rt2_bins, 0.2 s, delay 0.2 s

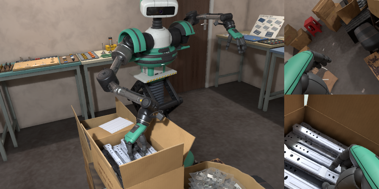R 550 -541 866, 23 -2 -97, -10 -100 0, 16, tips 15 25 124, 15 67 125, 7 45 63, -10 43 56, -22 42 51. L 321 398 1109, -1 0 -100, -98 17 1, 96, tips 15 12 123, 21 -106 124, 4 -106 125, -13 -107 122, -28 -104 102. Base. Camera 1205 -956 1483, -75 52 -40, 59 81 -5

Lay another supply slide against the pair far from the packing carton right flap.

0 129 128 131 148 128 128 208 129 128 128 128 128 128 128 128 128 128 128 128 128 128 128 128 128 128 128 128 128 0 128 128 128 128 128 128 128 128 128 128 128 128 128 128 128 128 128 128
